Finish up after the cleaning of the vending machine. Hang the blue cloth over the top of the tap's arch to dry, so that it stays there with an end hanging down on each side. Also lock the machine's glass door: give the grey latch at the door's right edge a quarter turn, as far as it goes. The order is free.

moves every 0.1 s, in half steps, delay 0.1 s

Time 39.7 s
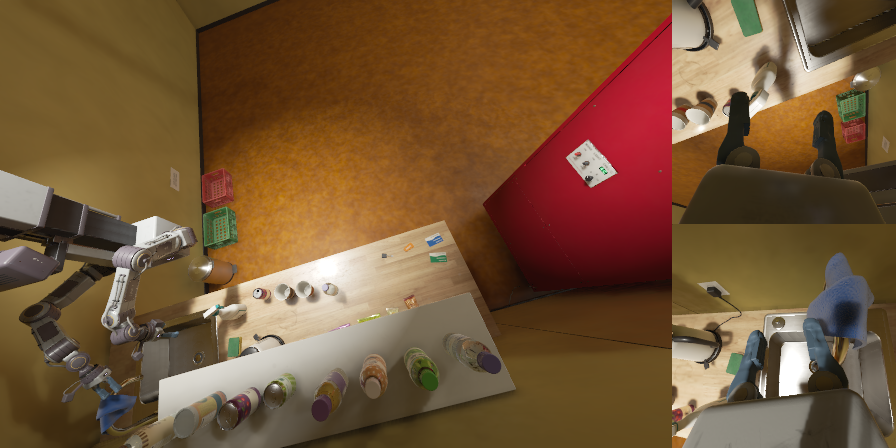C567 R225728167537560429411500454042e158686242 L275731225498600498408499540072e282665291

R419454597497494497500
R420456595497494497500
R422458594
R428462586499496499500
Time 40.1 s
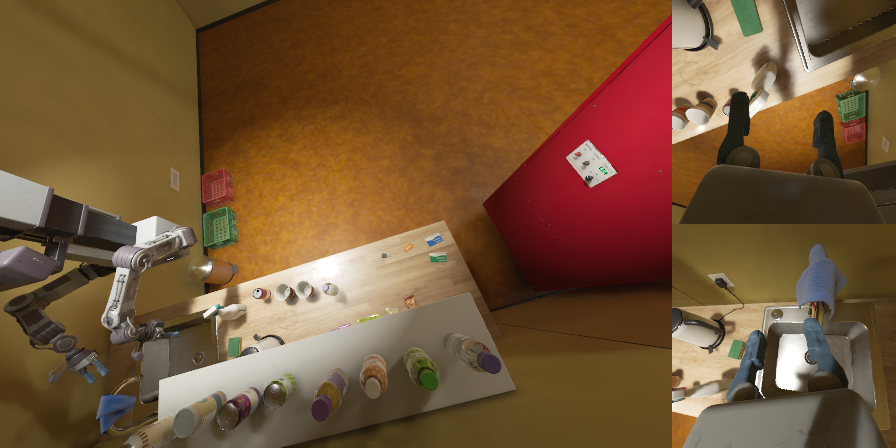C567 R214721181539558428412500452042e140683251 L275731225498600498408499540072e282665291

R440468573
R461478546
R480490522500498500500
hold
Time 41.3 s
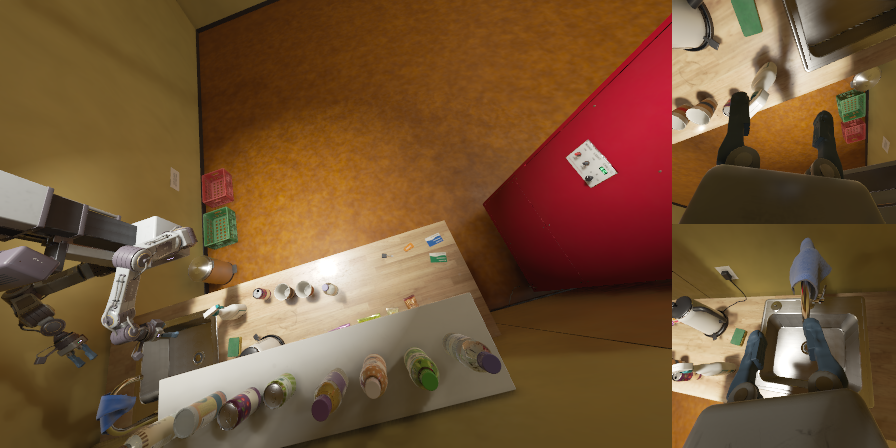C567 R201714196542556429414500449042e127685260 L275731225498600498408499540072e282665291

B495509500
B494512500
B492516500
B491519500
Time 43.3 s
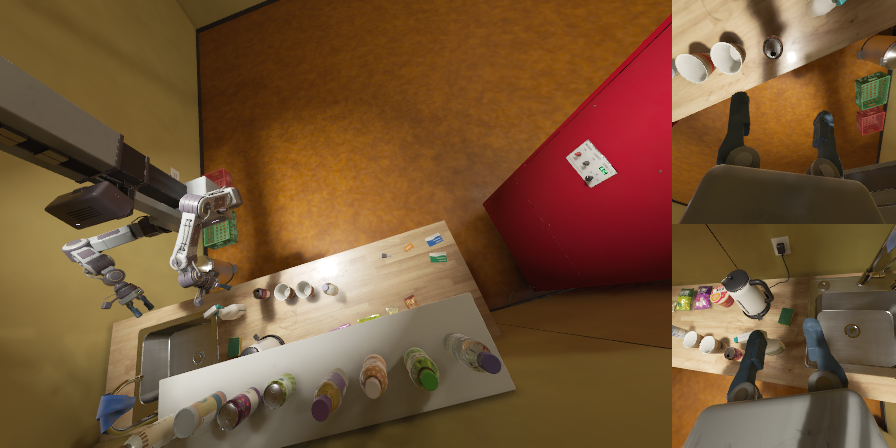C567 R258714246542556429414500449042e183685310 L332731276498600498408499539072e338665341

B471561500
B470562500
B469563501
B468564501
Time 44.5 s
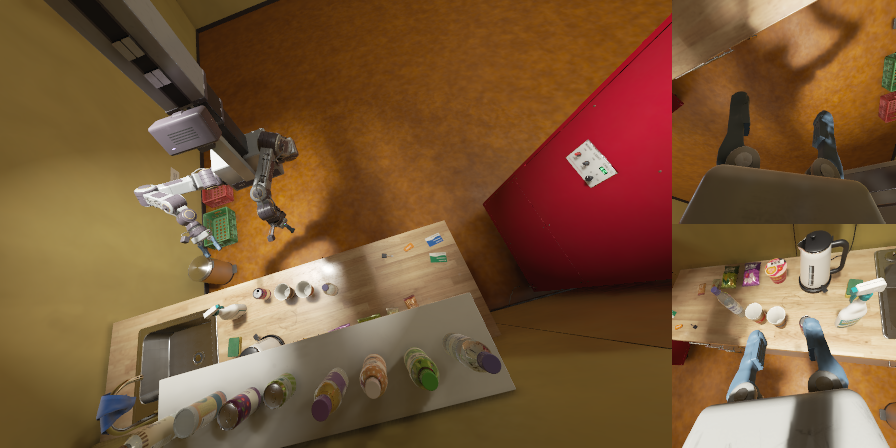C567 R325714305543556429414500448042e253685371 L398731336498600498408499539072e408665404

B465570501
B465570500
B466570500
B466570501
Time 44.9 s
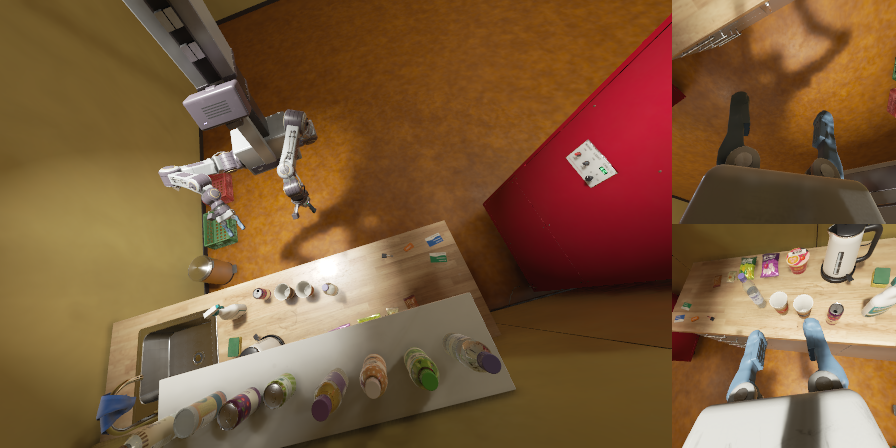C567 R350714328543556429415500448042e278685394 L423731358498600498408499539072e432665426

B466569501
B466568501
B467567501
B468566501
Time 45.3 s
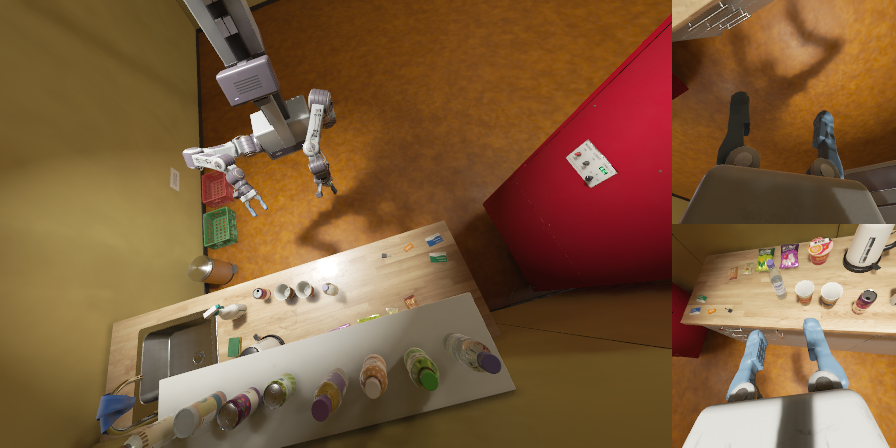C567 R378714353543556429415500448042e302685416 L451731383498600498408499538072e457665449

B468565501
B468564501
B469563501
B470561500
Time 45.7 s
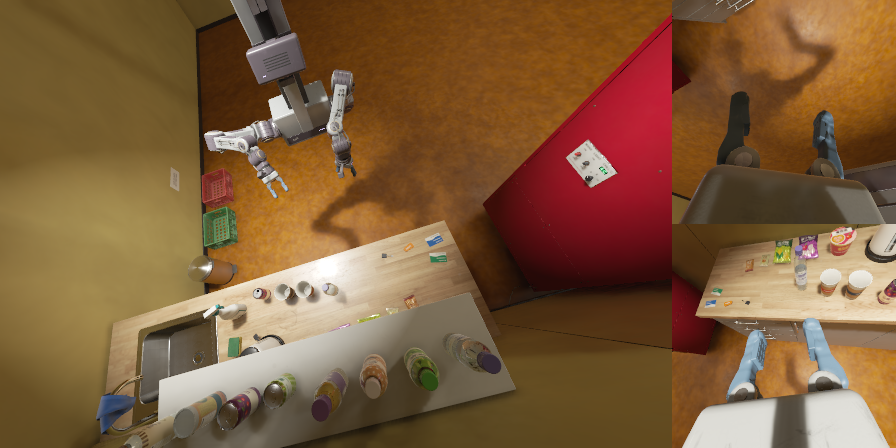C567 R401714374543556430415500448042e325685436 L474731405498600498408499538072e480665470

B471560500
B471558501
B472556501
B474554501
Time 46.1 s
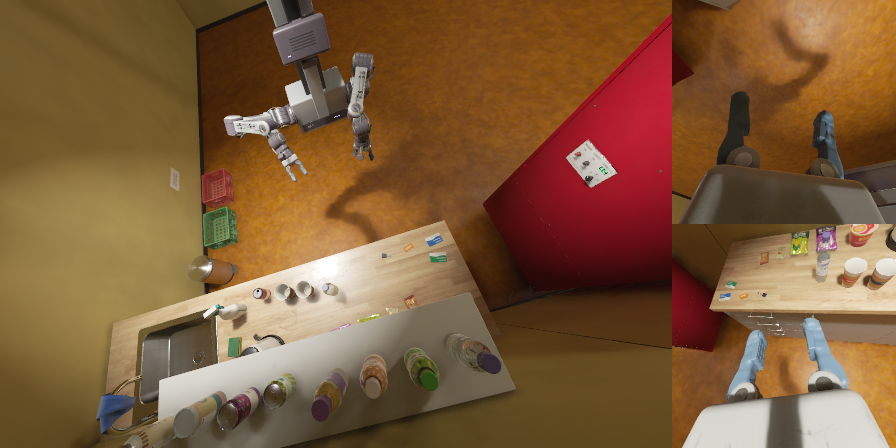C567 R420714391543556430415500447042e347685456 L493731422498600498407499538072e501665489

B475552501
B475549501
B476547500
B478545500
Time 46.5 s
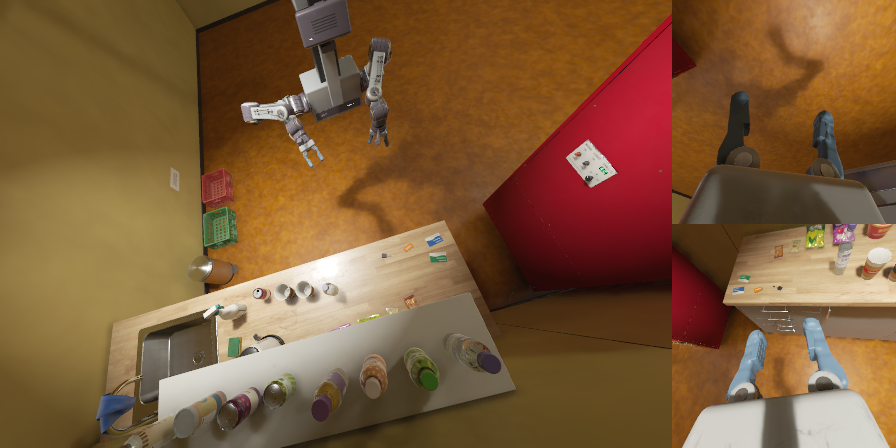C567 R441714410544556430415500447042e365685472 L514731441498600498407499538072e519665507

B480543500
B481540501
B481537501
B483534501
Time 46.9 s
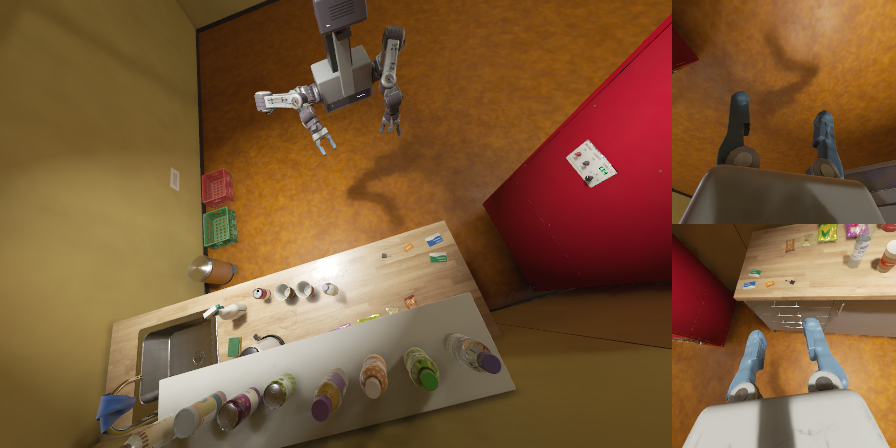C567 R457714424544556430415500447042e380685486 L529731455498600498407499538072e535665520

B484532500
B486529500
B487526500
B489523500
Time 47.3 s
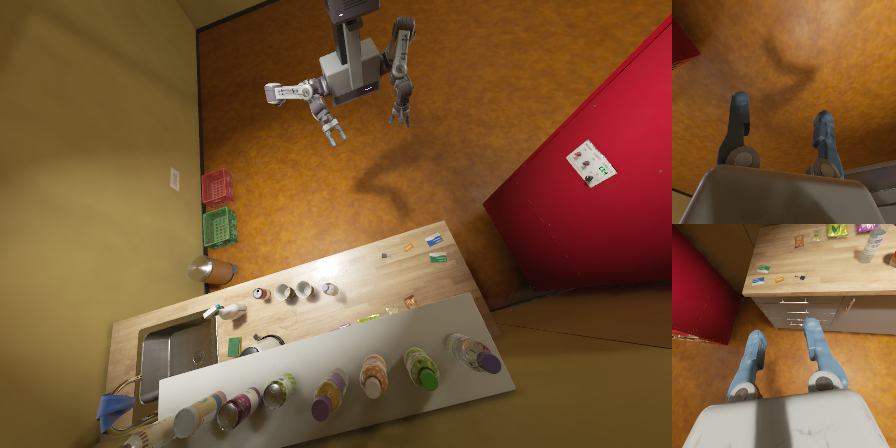C567 R468714434544556430415500447042e391685496 L541731466498600498407499537072e546665531

B490520500
B492516500
B493513501
B495511501
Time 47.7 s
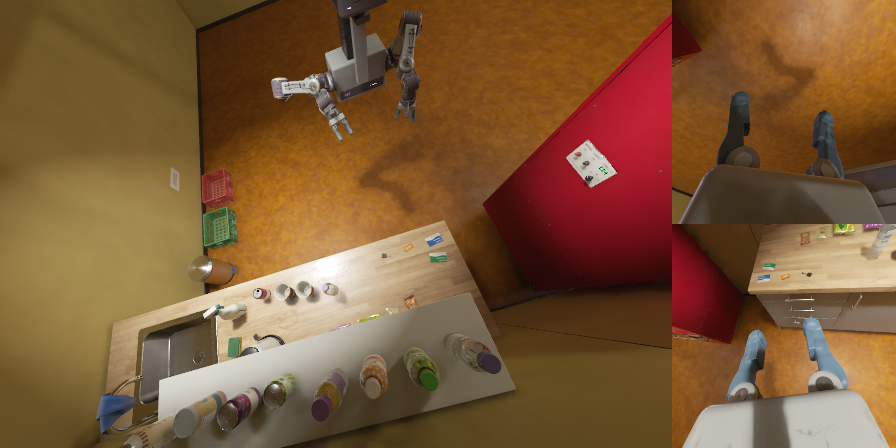C567 R475714441544556430415500447042e399685503 L548731473498600498407499537072e553665538

B496508500
hold
B499502500
B500504500
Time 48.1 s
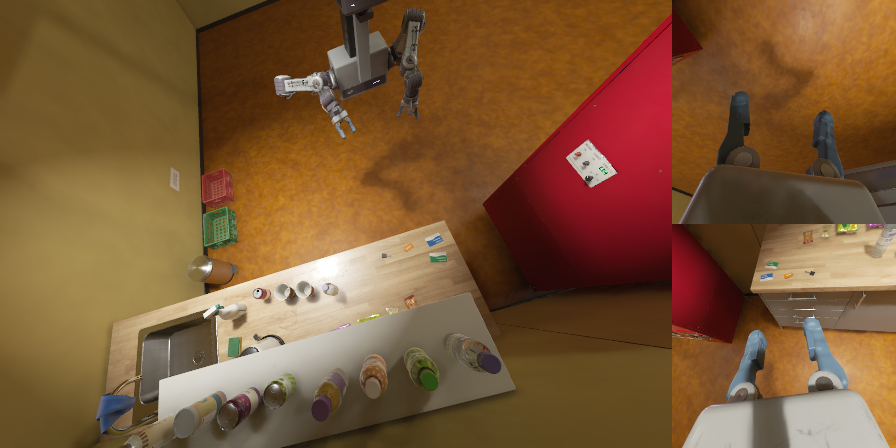C567 R478714444544556430415500447042e401685506 L551731475498600498407499537072e556665541

B500508500
B500513500
B500518500
B500522500
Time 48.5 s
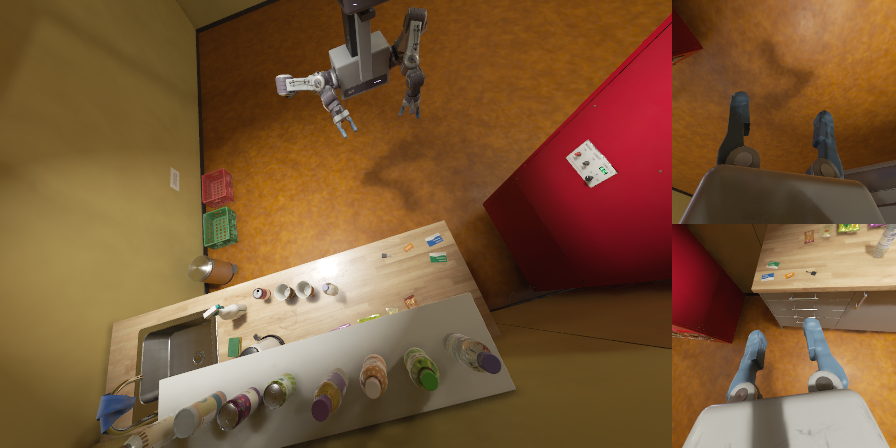C567 R480714444544556430415500447042e404685507 L552731476498600498407499537072e559665541

B500527500
B500531501
B500536501
B500540500
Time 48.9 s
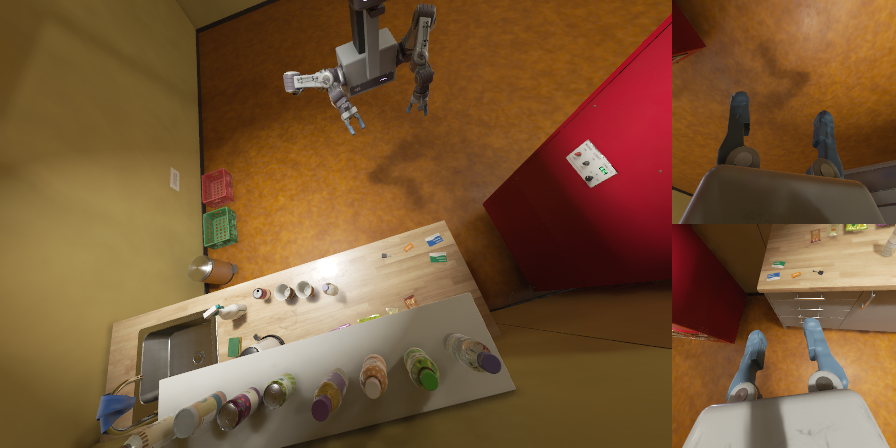C567 R491714448544556430415500447042e415685510 L564731479498600498407499537072e569665545

B501544500
B501548500
B500551501
B500555501
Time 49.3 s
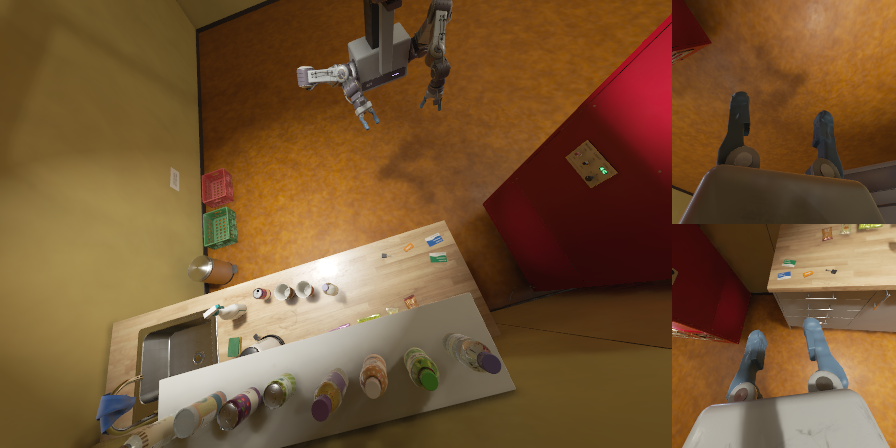C567 R509714453544556430415500447042e433685515 L582731484498600498407499537072e587665550

B500558501
B500561500
B500564500
B500567500
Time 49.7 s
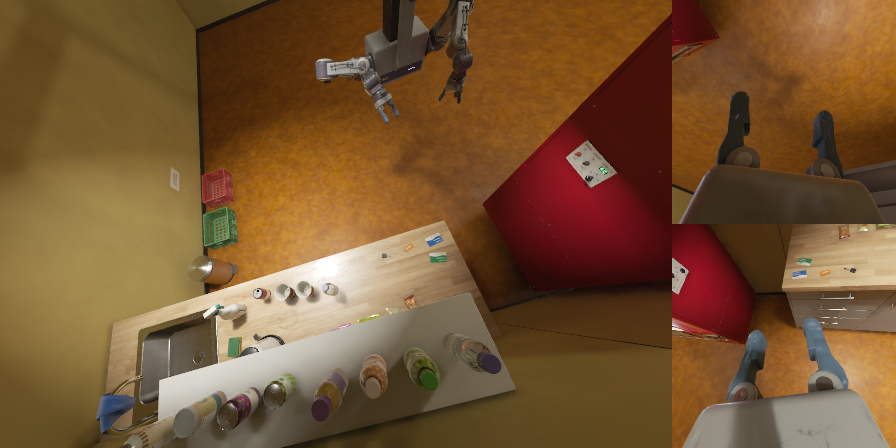C567 R533714460544556430415500447042e456685522 L605731492498600498407499537072e610665557

B500569501
B500570501
B500572501
B501574501
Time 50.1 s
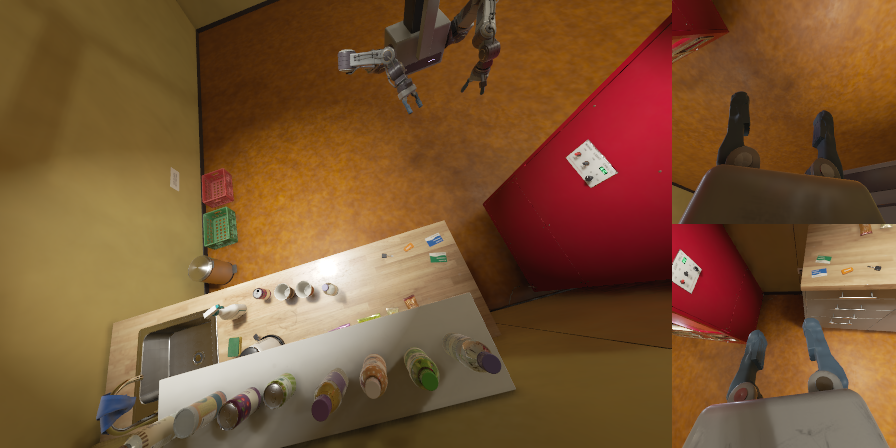C567 R561714468544556430416500446042e484685530 L633731501498600498407499537072e638665566

B501575501
B500576500
B500577500
B500577501
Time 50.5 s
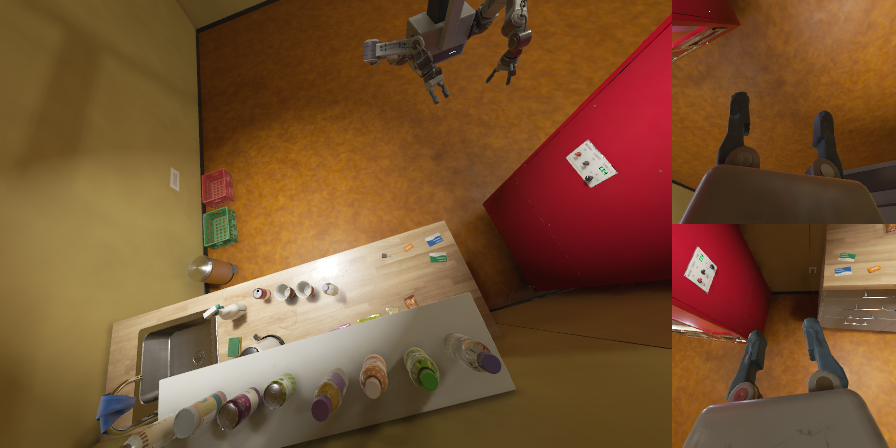C567 R592714478544556430416500446042e515685539 L664731510498600498407499537072e669665575

B500577501
B500576501
B500575500
B501575501
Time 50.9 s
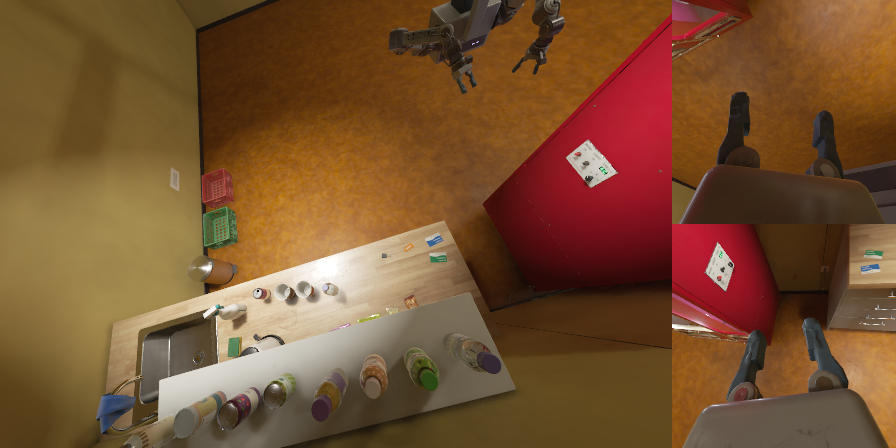C567 R624714488545556430416500446042e546685549 L696731520498600498407499536072e700665585

B501574501
B500572501
B500570500
B500568500
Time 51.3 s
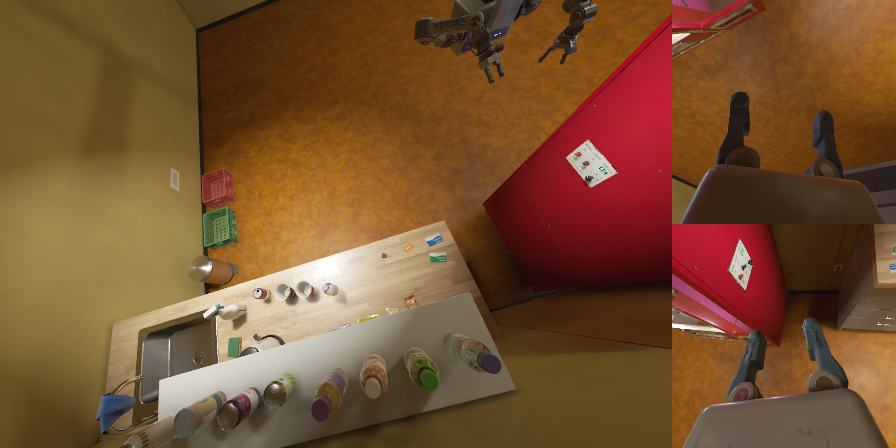C567 R654714497545556430416500446042e577685558 L726731529498600498407499536072e731665595

B500566501
B500563501
B500560500
B500557500
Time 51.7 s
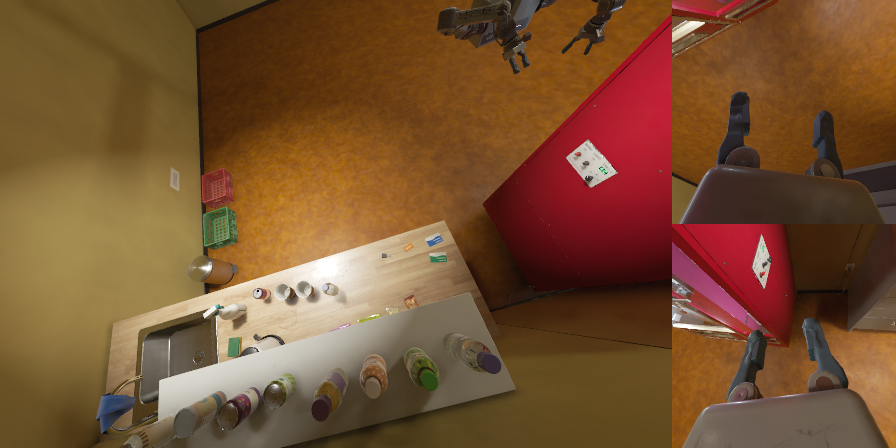C567 R678714504545556430416500446042e604685566 L750731537498600498407499536072e758665603

B500554501
B500551501
B501547500
B501543500
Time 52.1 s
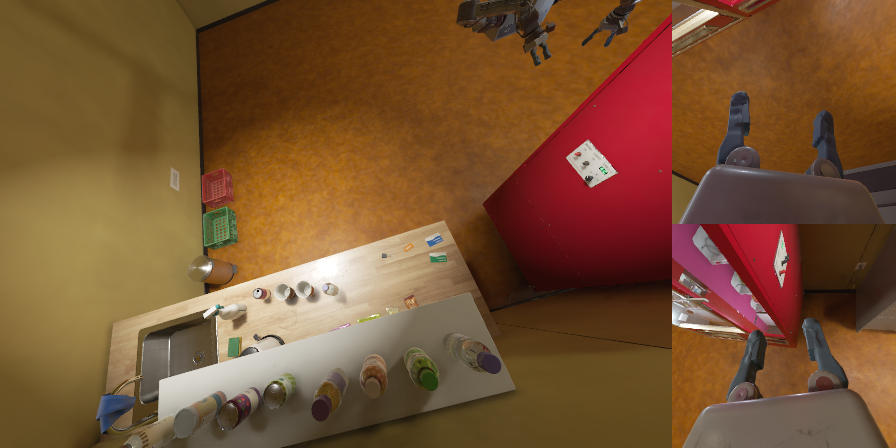C567 R701714512545556431416500446042e626685573 L773731544498600498407499536072e780665610

B500538500
B500534501
B500530500
B500526500
